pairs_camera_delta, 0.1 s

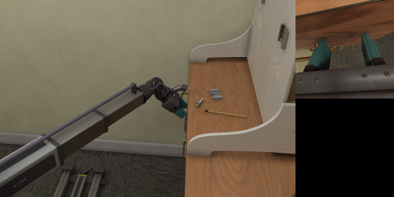R 164 54 1588, 73 60 32, -11 58 -81, 60. Camera 1051, -1 -82 -58

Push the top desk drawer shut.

position x=+22 y=+1 z=-2 rotation rx=+0.0 ry=+0.0 rz=-0.2
